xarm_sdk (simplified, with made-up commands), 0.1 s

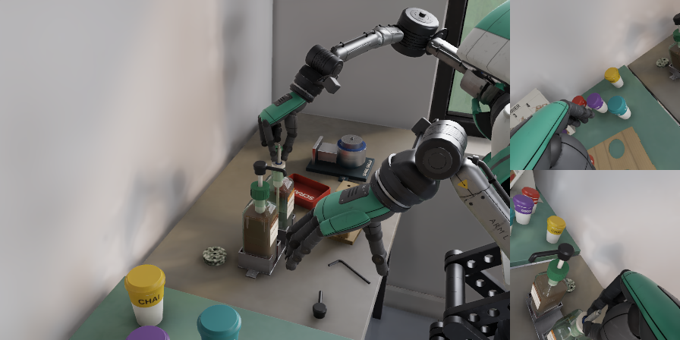R 564 32 213, -5 15 -99, 87 49 4, 1, tips 15 32 125, 16 54 126, 7 43 66, -10 40 59, -21 41 54. L 362 474 317, 0 0 -100, -100 0 0, 96, tips 15 12 123, 21 -106 124, 4 -106 125, -13 -107 122, -28 -104 102. Base. Camera 294 1093 818, 25 -83 -51, -96 -29 0
right.set_servo_cartesian([564.0, 31.8, 213.3, 177.9, -8.9, 120.0])
right.set_gripper_position(11)
right.move_thumb(14.7, 32.4, 125.0)
right.move_index(16.4, 53.9, 126.3)
right.move_middle(6.5, 43.5, 66.3)
right.move_ring(-9.5, 40.3, 59.5)
right.move_little(-21.4, 40.6, 53.9)
left.set_servo_cartesian([361.8, 473.6, 316.6, 179.9, 0.0, -90.0])
left.set_gripper_position(850)
left.move_thumb(15.0, 12.0, 123.1)
left.move_index(21.1, -105.7, 124.2)
left.move_middle(4.0, -106.2, 125.3)
left.move_ring(-12.6, -106.9, 121.5)
left.move_little(-28.2, -104.4, 102.2)
base.move(0.0, 0.0, 0.0)

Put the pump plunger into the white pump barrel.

right.set_servo_cartesian([563.8, 31.9, 216.3, 178.2, -8.4, 120.0])
right.set_gripper_position(42)
right.move_thumb(14.7, 29.4, 124.4)
right.move_index(15.3, 59.7, 126.2)
right.move_middle(6.5, 43.5, 66.2)
right.move_ring(-9.8, 40.9, 59.5)
right.move_little(-21.0, 40.6, 53.8)
left.set_servo_cartesian([361.9, 473.6, 316.5, 180.0, 0.0, -90.0])
